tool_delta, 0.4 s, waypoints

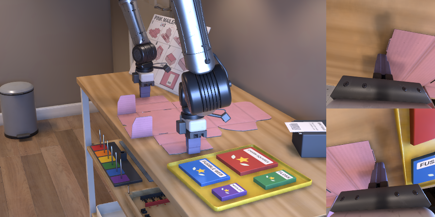R 83 632 1384, 2 100 -7, 29 -8 -95, 0. L -82 631 1916, -2 100 7, 29 7 -95, 0. Base. Camera 645, 0 34 94, 100 1 0

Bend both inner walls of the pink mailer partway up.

R499492475487500500500 L501508476513500500501 B500500500
